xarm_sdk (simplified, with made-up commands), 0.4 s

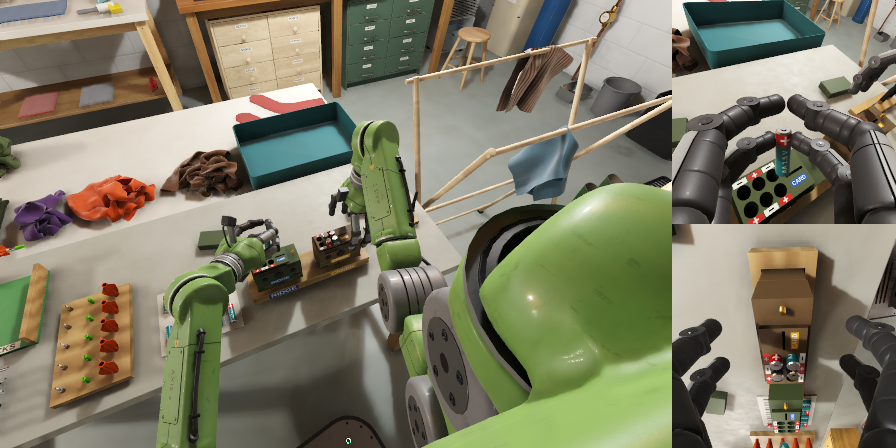R 491 -331 995, 4 21 -98, -99 17 0, 100, tips 18 -58 147, 18 58 147, -18 58 146, -18 -58 146. L 549 -139 1054, 62 -66 -43, -67 -72 15, 1, tips 18 10 144, 18 -7 143, -18 -13 146, -18 13 146. Base. Camera 97 -41 1624, 52 -34 -78, -54 -84 0
right.set_servo_cartesian([490.5, -330.9, 995.2, -179.9, 12.1, -99.8])
right.set_gripper_position(674)
right.move_thumb(18.5, -57.9, 146.9)
right.move_index(18.4, 58.1, 146.8)
right.move_middle(-18.4, 57.8, 146.5)
right.move_ring(-18.4, -57.8, 146.5)
left.set_servo_cartesian([548.5, -138.6, 1053.7, 160.5, -63.0, -25.4])
left.set_gripper_position(5)
left.move_thumb(18.4, 9.6, 144.3)
left.move_index(18.4, -7.1, 143.5)
left.move_middle(-18.4, -12.9, 145.9)
left.move_ring(-18.4, 12.7, 146.1)
base.move(0.0, 0.0, 0.0)

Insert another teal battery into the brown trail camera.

right.set_servo_cartesian([489.7, -331.8, 994.5, -179.8, 12.0, -99.9])
right.set_gripper_position(676)
right.move_thumb(18.5, -58.1, 146.9)
right.move_index(18.4, 58.1, 147.1)
right.move_middle(-18.4, 58.4, 146.9)
right.move_ring(-18.4, -58.0, 146.4)
left.set_servo_cartesian([511.2, -222.2, 1047.2, 134.9, -86.4, -10.0])
left.move_thumb(18.4, 9.8, 144.2)
left.move_index(18.4, -6.9, 143.4)
left.move_middle(-18.4, -5.7, 143.1)
left.move_ring(-18.4, 4.8, 143.4)
